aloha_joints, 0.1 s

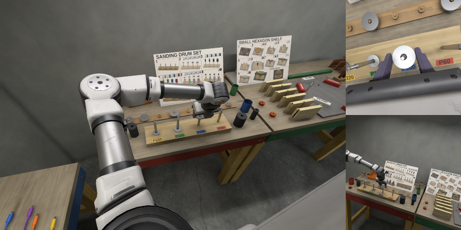R joints -7 102 100 110 108 79 -97, 658 -357 110, 43 -7 -90, -18 -98 0, 50. Torso joints 675. Base. Head -24 46. Camera 244 -32 628, 64 -28 -71, -40 -92 0
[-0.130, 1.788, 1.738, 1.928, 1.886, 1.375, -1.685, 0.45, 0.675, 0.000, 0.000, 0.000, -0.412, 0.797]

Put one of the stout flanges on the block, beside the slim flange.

[-0.112, 1.746, 1.810, 1.919, 1.953, 1.333, -1.720, 0.36, 0.676, 0.000, 0.000, 0.000, -0.412, 0.797]
